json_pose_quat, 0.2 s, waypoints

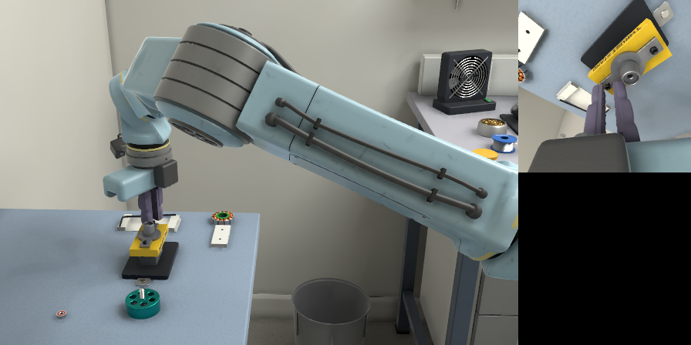R 576 -346 69, 0 0 -100, 54 84 0, 10. Base. Camera 360 487 502, 6 -92 -40, -100 -6 -1
{"arm": {"position": [0.576, -0.346, 0.069], "rotation": [0.002, 0.279, 0.960, 0.000], "gripper": 0.010}, "base": [0.000, 0.000, 0.000]}

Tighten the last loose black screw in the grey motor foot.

{"arm": {"position": [0.580, -0.347, 0.070], "rotation": [0.002, -0.206, 0.979, 0.000], "gripper": 0.009}}
